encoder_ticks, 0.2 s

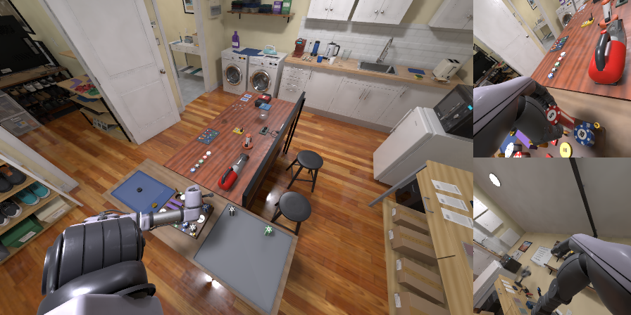R joints -52 32 129 -120 -32 141, 317 -250 429, 88 0 -47, 47 0 88, 96, tips 15 -12 123, 26 105 124, 5 106 125, -16 106 122, -40 102 103. L joints -34 37 102 -7 -71 105, 236 557 160, 1 1 -100, -14 -99 -1, 32, tips 15 -23 124, 23 -70 125, 5 -69 125, -12 -43 56, -28 -40 51. Torso joints 787. Base. Head 59 48. Camera 200 68 998, 34 57 -74, 86 -51 0
1457,2411,3516,681,1683,3658,96,15,-12,123,26,105,124,5,106,125,-16,106,122,-40,102,103,1660,2471,3214,1972,1241,3245,32,15,-23,124,23,-70,125,5,-69,125,-12,-43,56,-28,-40,51,787,0,0,2048,2722,2596

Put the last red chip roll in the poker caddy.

1458,2408,3516,680,1683,3656,96,15,-12,123,26,105,124,5,106,125,-16,106,122,-40,102,103,1651,2462,3140,1954,1328,3252,17,16,-39,120,22,-61,123,5,-60,122,-12,-43,56,-27,-40,51,787,0,0,2048,2720,2596
